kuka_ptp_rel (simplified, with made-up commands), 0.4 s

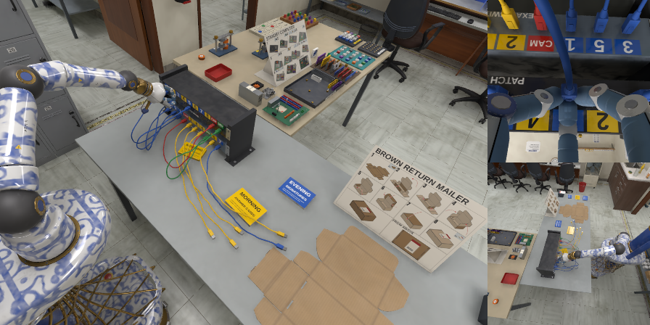R joints -59 59 -50 81 47 16 -60, 717 271 189, 72 0 -70, 33 88 33, 6, tips 0 -14 144, 12 7 145, -4 2 145. Torso joints 584. Base. Camera 167 -582 944, 52 38 -77, 67 -74 8

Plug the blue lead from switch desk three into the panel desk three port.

PTP_REL {A1 2.87, A2 1.21, A3 1.82, A4 -2.96, A5 0.55, A6 -1.40, A7 -0.38}
GRIP(0.0)
SET_index({index_x 0.1, index_y -1.0, index_z 0.1})
SET_middle({middle_x 0.3, middle_y 1.1, middle_z 0.1})
